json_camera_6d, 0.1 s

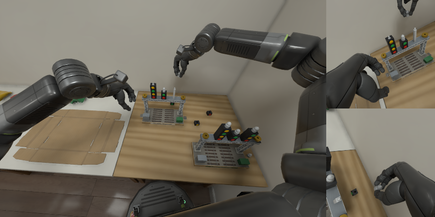R 87 -185 593, -1 65 76, -53 -65 55, 7, tips 14 35 124, 24 57 126, 6 56 125, -10 42 56, -22 42 51. L -138 -21 468, 24 65 72, -7 75 -66, 36, tips 15 -21 124, 24 -72 126, 7 -72 125, -10 -40 66, -21 -39 60. Base. Head -11 46. Camera 584, 1 -65 -76
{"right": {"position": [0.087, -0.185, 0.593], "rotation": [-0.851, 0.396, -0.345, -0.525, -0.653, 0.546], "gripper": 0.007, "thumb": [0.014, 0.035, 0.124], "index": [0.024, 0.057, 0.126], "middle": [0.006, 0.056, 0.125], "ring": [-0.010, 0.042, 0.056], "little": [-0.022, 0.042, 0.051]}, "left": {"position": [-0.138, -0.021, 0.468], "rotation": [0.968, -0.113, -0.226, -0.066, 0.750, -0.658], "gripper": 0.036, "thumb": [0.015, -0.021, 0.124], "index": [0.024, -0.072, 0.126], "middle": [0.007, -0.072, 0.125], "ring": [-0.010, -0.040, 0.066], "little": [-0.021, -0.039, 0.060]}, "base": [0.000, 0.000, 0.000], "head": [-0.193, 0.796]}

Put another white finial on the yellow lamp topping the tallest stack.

{"right": {"position": [0.041, -0.179, 0.559], "rotation": [-0.764, 0.488, -0.422, -0.645, -0.587, 0.489], "gripper": 0.000, "thumb": [0.017, 0.048, 0.120], "index": [0.023, 0.049, 0.123], "middle": [0.006, 0.051, 0.123], "ring": [-0.010, 0.042, 0.056], "little": [-0.022, 0.042, 0.051]}, "left": {"position": [-0.138, -0.021, 0.468], "rotation": [0.968, -0.113, -0.226, -0.066, 0.750, -0.658], "gripper": 0.036, "thumb": [0.015, -0.021, 0.124], "index": [0.024, -0.073, 0.126], "middle": [0.006, -0.073, 0.125], "ring": [-0.010, -0.040, 0.066], "little": [-0.022, -0.039, 0.060]}, "base": [0.000, 0.000, 0.000], "head": [-0.192, 0.796]}
